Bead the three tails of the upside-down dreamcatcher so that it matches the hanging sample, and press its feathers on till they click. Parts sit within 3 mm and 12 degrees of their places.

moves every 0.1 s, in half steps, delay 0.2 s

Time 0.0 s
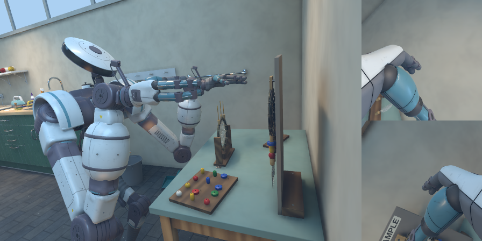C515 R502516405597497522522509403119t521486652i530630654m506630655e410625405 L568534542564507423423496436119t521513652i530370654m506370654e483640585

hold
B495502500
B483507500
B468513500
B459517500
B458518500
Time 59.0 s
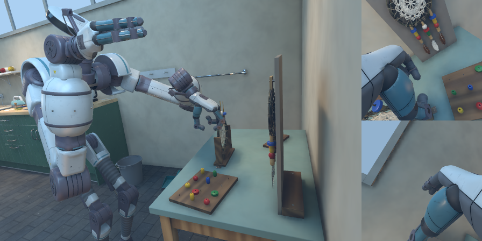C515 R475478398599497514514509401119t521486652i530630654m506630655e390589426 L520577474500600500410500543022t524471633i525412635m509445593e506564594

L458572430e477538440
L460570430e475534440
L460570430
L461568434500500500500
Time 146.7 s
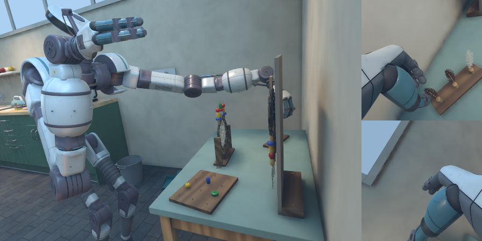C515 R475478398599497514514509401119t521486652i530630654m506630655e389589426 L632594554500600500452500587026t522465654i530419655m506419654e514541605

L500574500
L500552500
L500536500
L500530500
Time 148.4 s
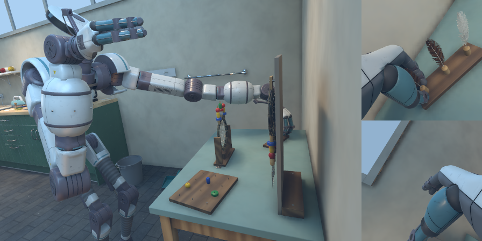C515 R475478398599497514514509401119t521486652i530630654m506630655e389589426 L632617554500600500452500587012t522457654i530425655m506424654e514546596

Lm500505500
Lm500505500
Lm500505500
Lt500494498i500504499m500501499
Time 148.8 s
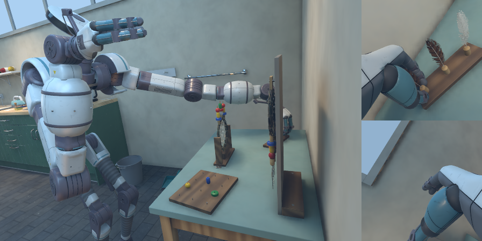C515 R475478398599497514514509401119t521486652i530630654m506630655e389589426 L632617554500600500452500587009t521458653i530425654m506431654e514546596

Lt501487496i499508497m500501498
Lt502481494i499512496m500502497
Lt503484495
Li500512496m500502499
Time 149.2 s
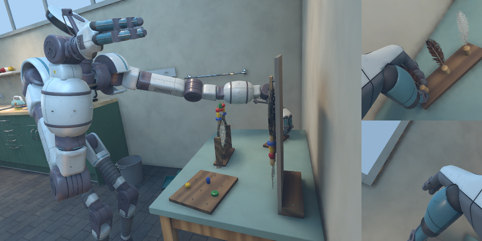C515 R475478398599497514514509401119t521486652i530630654m506630655e389589426 L632617554500600500452500587004t521455652i530426654m506435653e514546596

Li500513495
hold
Lt504491498i499510497m500499501
L500496500t503496499i499506498m500497502
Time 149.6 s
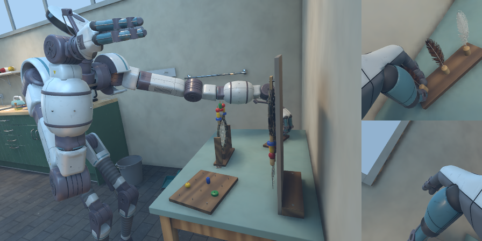C515 R475478398599497514514509401119t521486652i530630654m506630655e389589426 L632617554500600500452500587002t520453652i530425654m506437651e514546596

L500482500
L500466500t503495499
L500450500
L498440499
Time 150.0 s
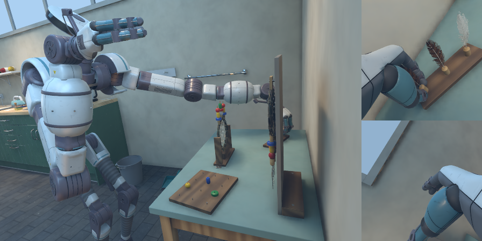C515 R475478398599497514514509401119t521486652i530630654m506630655e389589426 L632615554500600500451500587004t520455653i530425654m506435653e514546597

L493434496
L485432489500498500500
L472422480500494500500
L460412473500490500500t503492497i500507498m500501499e484498568
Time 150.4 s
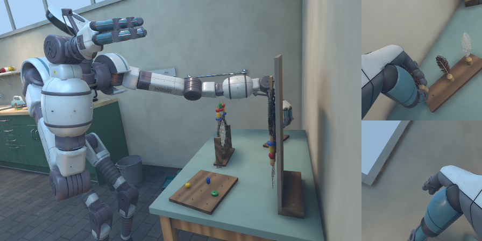C515 R475478398599497514514509401119t521486652i530630654m506630655e389589426 L632603554500600500451500587005t521455653i530426654m506434653e513545603

L453404469498488500500t503490497i500508498e486490567
L450402465499488502500t503488496i500510497m500502499
L450404465499488502500t503487496i499512496
L451404463499488502500t504485495m500502499
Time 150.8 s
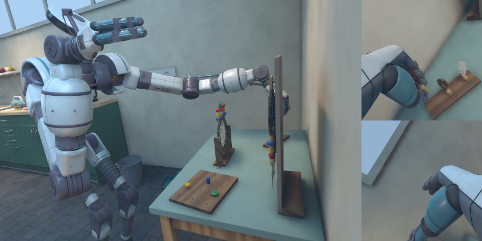C515 R475478398599497514514509401119t521486652i530630654m506630655e389589426 L624586549501600500446500584004t521454652i530425654m506435653e510544616

L452404465498488500500t504485495i499513495
L450402465500490500500i499514495
L446406464500488502500m500501500
L438412460499488502500
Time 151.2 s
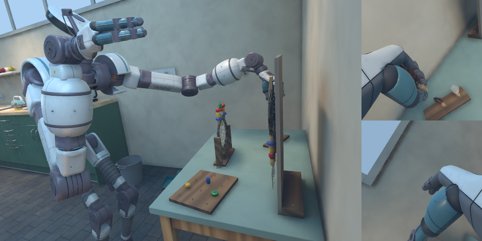C515 R475478398599497514514509401119t521486652i530630654m506630655e389589426 L614565541501600500439500579002t521453652i530425654m506437652e509541623

L430422458499486502500
L423432458500486502500e501480512
L415446456500486500500
L406458454500486500500
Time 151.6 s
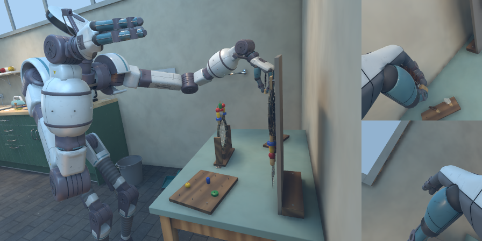C515 R475478398599497514514509401119t521486652i530630654m506630655e389589426 L601547533500600500431500573002t520453652i529425654m506438652e509537626

L399476453500486502500
L398488454499488502500
L396502456499488502500
L397512458500488502500
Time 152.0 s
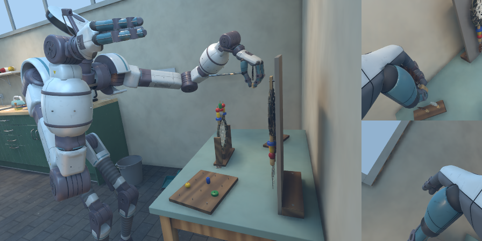C515 R475478398599497514514509401119t521486652i530630654m506630655e390589426 L582537524501600500424501565002t520453652i529425654m506438652e509535628

L395520459500490502500
L396522456500490502500
L399522458500488502500
L403522460500488502500e505514472
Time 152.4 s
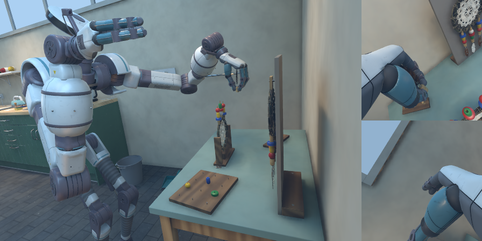C515 R475478398599497514514509401119t521486652i530630654m506630655e390589426 L560539515501600500419501558002t520453652i529425654m506438652e508539628

L424518470500492502500
L450510482500496502500
L477506491
Lt504491498i500510497m500498501
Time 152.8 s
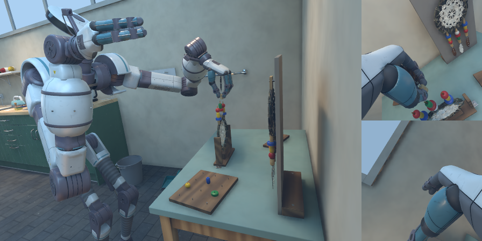C515 R475478398599497514514509401119t521486652i530630654m506630655e390589426 L540543507501600500414501551002t520453652i529425654m506438652e509542624

L502500500t504496499i500507498m500497502
hold
L500500500
L497502497t502494498
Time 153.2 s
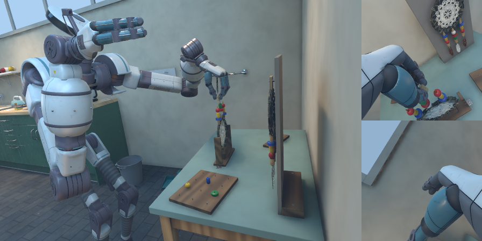C515 R475478398599497514514509401119t521486652i530630654m506630655e389589426 L537544506500600500414500551003t521454653i530425654m506436653e509543622

L495506495
L494508493
L494508493t501492498i500508498
L494508493
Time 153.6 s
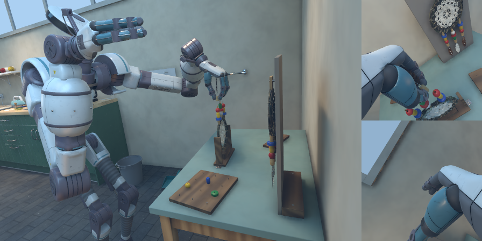C515 R475478398599497514514509401119t521486652i530630654m506630655e389589426 L537544505500600500414500551005t522455653i530426654m506435654e509543622

L494508493500500498500
L494508493t502491497i500509497m500501499
L494508493
L497510495498500500500t502491498
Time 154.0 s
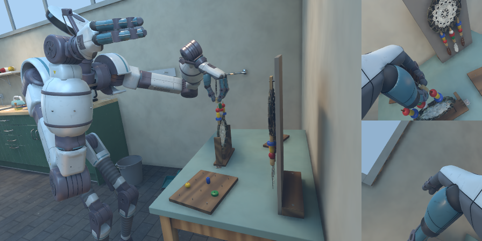C515 R475478398599497514514509401119t521486652i530630654m506630655e389589426 L536546504500600500414500551004t521455653i530426655m506435654e509544621

L499510496
L502508500
L504506499
L504508499t503493498i499507498m500499501
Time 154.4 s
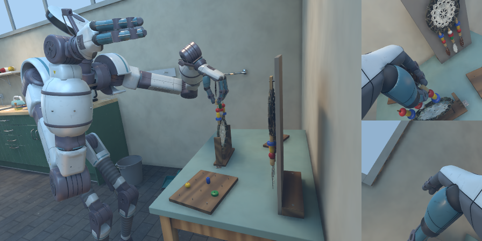C515 R475478398599497514514509401119t521486652i530630654m506630655e389589426 L535548503501600499414501551004t521455653i530426655m506436653e508546621

L502508500
L502510500
L500510500
L500510500
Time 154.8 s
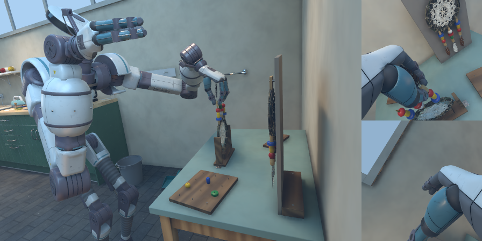C515 R475478398599497514514509401119t521486652i530630654m506630655e389589426 L536550503501600499414501551004t521455653i530426655m506435653e508546621

L500506500
hold
hold
L499504502
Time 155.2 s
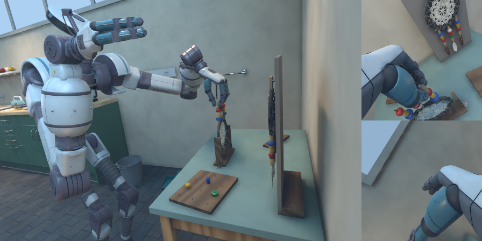C515 R475478398599497514514509401119t521486652i530630654m506630655e389589426 L536551503501600499414501551004t521455653i530426655m506435654e508547621

L499508502
L498512500
L498516500t503492498i499509497m500501500
L498518500t503490497i499511496m500502499
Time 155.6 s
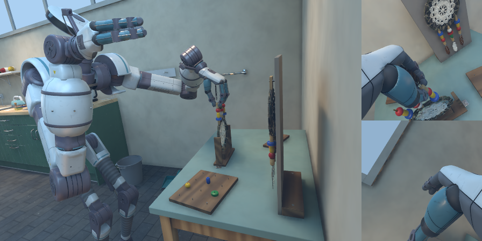C515 R475478398599497514514509401119t521486652i530630654m506630655e389589426 L535552503501600499414501551004t521455653i530426655m506435654e507547622

L499516502t503488496i500512496
L500510502t502490497i500509497m500501499
Lt502488497i500511497
Lt502487496i499512496m500501499
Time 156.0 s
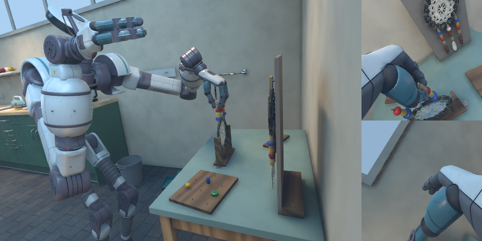C515 R475478398599497514514509401119t521486652i530630654m506630655e389589426 L535554503501600499414501551002t522454653i530427654m506436653e507548622

L500508500t503485495i499513495
Lt503485495i499514495m500502500
Lt504482494i499516494m500502499
Lt504479492i499518493m500503499
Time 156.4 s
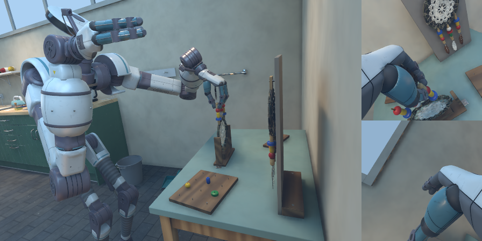C515 R475478398599497514514509401119t521486652i530630654m506630655e389589426 L535554503501600499414501551001t521453653i530426655m506437652e507548623

Lt504478492i500520493
hold
hold
hold
hold
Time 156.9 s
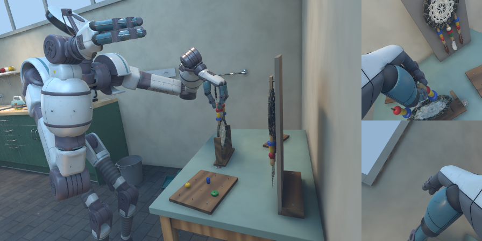C515 R475478398599497514514509401119t521486652i530630654m506630655e389589426 L535554503501600499414501551000t520452652i531426655m506440651e507548623

L500508500502496500500
L500508500502492500500t508480492i497519492
L500508500500492500500
L500508502500494500500
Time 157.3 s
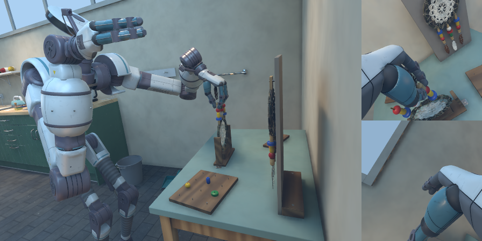C515 R475478398599497514514509401119t521486652i530630654m506630655e389589426 L535554503501600499413502550000t518451652i532427655m506440651e507548622

L500510502
L500514502
L500514500500498502500
hold
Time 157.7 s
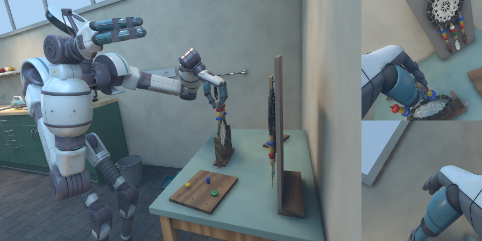C515 R475478398599497514514509401119t521486652i530630654m506630655e389589426 L535554503501600499411502546000t522451652i529427654m506441651e507549621

hold
hold
L502506501
L504502501t504481493i500518493
L504498501
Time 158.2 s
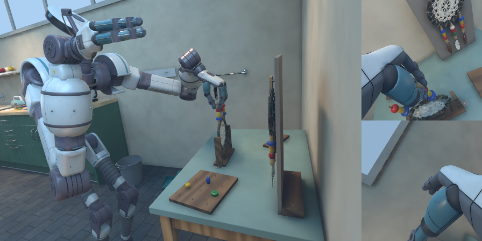C515 R474478398599497514514509401119t521486652i530630654m506630655e389589426 L534555503501600498411502546000t522451652i529427654m506441651e507549621

L504494501
Lt503484494
Lt503489496i498514494m500499500
hold
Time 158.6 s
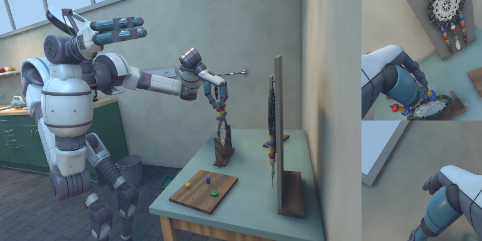C515 R475478398599497514514509401119t521486652i530630654m506630655e390589426 L535554503500600499411501545000t522451652i531428654m506440651e507549621

hold
Li499514495
hold
hold
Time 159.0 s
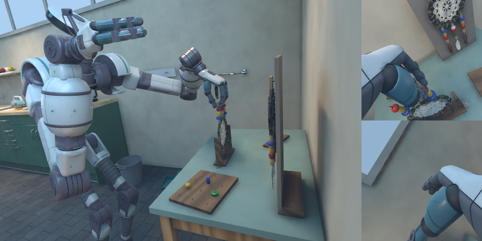C515 R475478398599497514514509401119t521486652i530630654m506630655e390589426 L535554503501600499411501545000t522451652i530428654m506440651e507548621

hold
L500502500t501493498i499509497
Lt500499500i500501500m500499500
Lt500501500i500499500
hold
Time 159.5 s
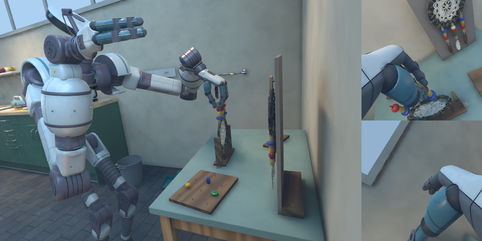C515 R475478398599497514514509401119t521486652i530630654m506630655e389589426 L535554503500600499411501545000t522451652i531428654m506440651e507549621

Lt500501499i500500499m500498500
Li500500499
Lt500504500i500496500m500494501
Lt500509501i499492500m500487502
Lt500512501i499487500m500478503
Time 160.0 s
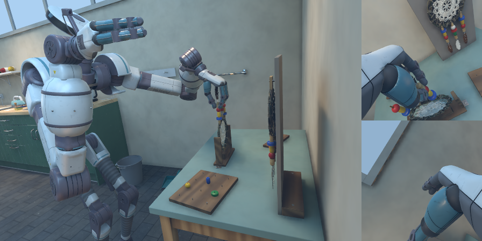C515 R475478398599497514514509401119t521486652i530630654m506630655e389589426 L535554503500600499411501545001t522453652i531425654m506439650e507549621

Li499491500m500482503
Lt499505501i499497501m500490502
Li500502501m500498501
Lt500501500i500504500
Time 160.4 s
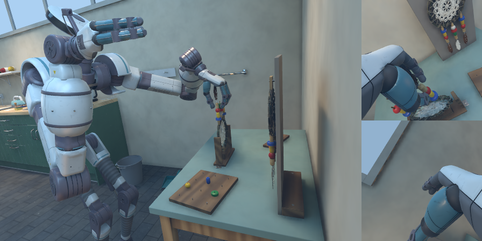C515 R475478398599497514514509401119t521486652i530630654m506630655e389589426 L535554503501600499411501545028t522464653i530413654m506419653e507549621

Li500504500
Lt500501500
Li500501500
hold
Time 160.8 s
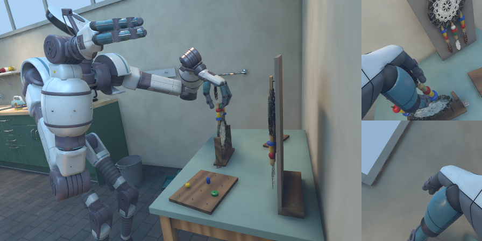C515 R475478398599497514514509401119t521486652i530630654m506630655e389589426 L535554503501600499411501545029t522466653i530417655m506417654e507549621

L500494500
L500480500
L500456500e514478488
L500426498e521466478
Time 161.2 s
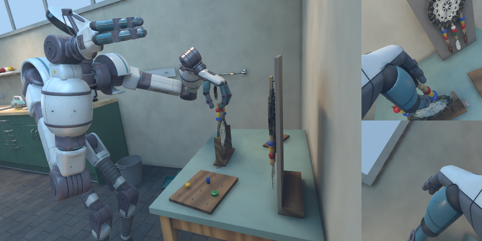C515 R475478398599497514514509401119t521486652i530630654m506630655e389589426 L535553503501600499411501545030t521467653i530417655m506417654e507548621

L500402500e525456469
L500392500e529430476
L512400505500504500500t500499500i500501500e524424490
L539422515502510500500t500495499i500504499m500501499e514444505
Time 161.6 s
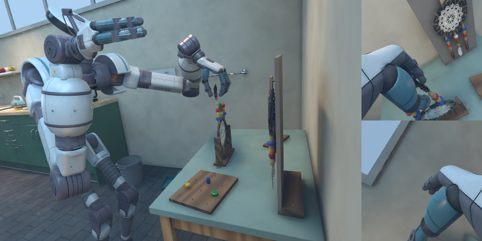C515 R475478398599497514514509401119t521486652i530630654m506630655e390589426 L535534503501600499411501546030t521467653i530417655m506417654e513538616

L564458525500518500500t500499500i500501500m500501500e499474527
L578504530500524500500m500501500
L580540531500528500500t500501500
L578564530500528500500m500501500
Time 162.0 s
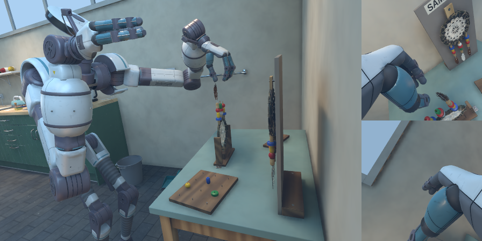C515 R475478397599497514514509401119t521486652i530630654m506630655e389589426 L544523506501600500416501554026t521465653i530419654m506418654e514531617

L573576529498528500500
L573580527498528500500
L573580529500528498500
L575580528500528498500
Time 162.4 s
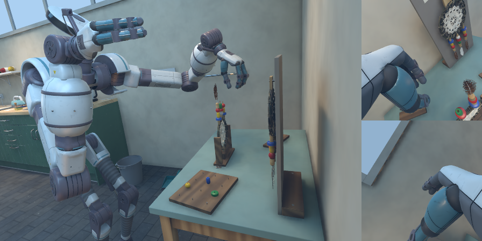C515 R475478398599497514514509401119t521486652i530630654m506630655e390589426 L560537512500600500428500570026t521465653i530419655m506419654e510534627

L575578526500530500500
L575578526500528500500
L573578527500528500500
L573578529500528498500
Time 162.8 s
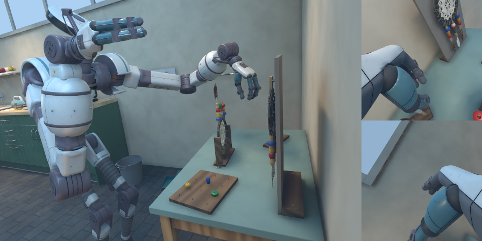C515 R475478398599497514514509401119t521486652i530630654m506630655e390589426 L575553518500600500445500583026t521465653i530419655m506419654e507539631

L573576529500528498500
L573576529500528498500
L573576527500528500500e513510455
L570576526500528500500
